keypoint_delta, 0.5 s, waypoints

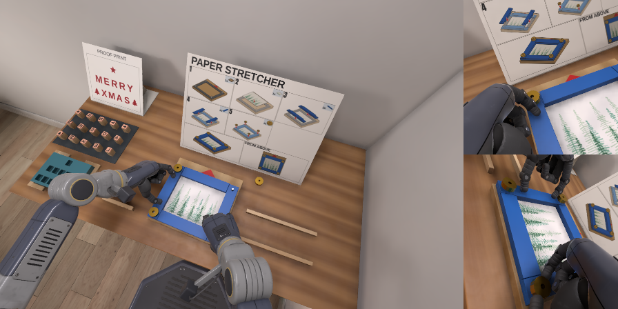R -22 638 84, -1 100 0, -44 0 90, 11, tips 19 28 107, 17 65 108, 6 44 69, -10 41 63, -21 41 56. L -169 624 218, 40 91 -15, -35 0 -94, 46, tips 16 -5 123, 15 -88 123, 7 -43 74, -10 -40 66, -21 -39 59. Base. Camera 1470, 3 88 47, 100 -4 0

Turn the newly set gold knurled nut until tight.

R499500500498500505502500497t485501499i514499500m500500499r500500500l500500500 L500508497498500497501500505t495501500i500500501m500500500r500500500l500501500 B500500500
